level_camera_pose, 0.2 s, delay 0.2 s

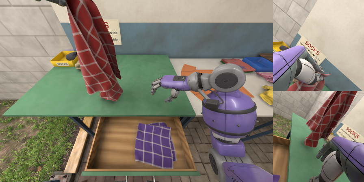R 107 322 260, -22 97 13, -84 -26 48, 51, tips 15 14 125, 21 80 125, 4 80 126, -13 81 122. L -161 3 359, 69 33 64, 68 0 -74, 0, tips 15 -43 124, 22 -52 126, 4 -47 126, -13 -47 122. Base. Head 0 48. Camera 1285, 0 74 67, 100 0 0
R527580315478597513416474548051t500500500i500500500m500500500r500500500 L460501340569533564568500426000t500500500i500500500m500500500r500500500 B500500500 E500500

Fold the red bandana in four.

R527580315478597513416474548052 Lt506462478i496526486m502512492r501499500 E500499
